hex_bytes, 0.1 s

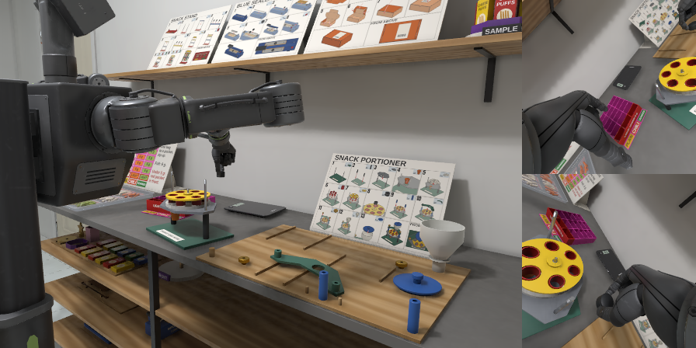R -126 194 1192, 1 100 -1, 17 1 99, 9, tips 13 24 104, 13 55 105, 5 38 53, -9 36 47, -18 35 43. L -472 89 1389, 0 100 0, -81 0 -59, 54, tips 13 6 104, 12 -85 105, 5 -36 62, -8 -34 55, -18 -32 50. Base. Camera 420, 0 16 99, 100 -1 0

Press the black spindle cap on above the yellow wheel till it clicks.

90D8667F1800800800FFF800800800800800800800800800800800800800800800800800800800800800530800800800800800800800800800800800800800800800800800800
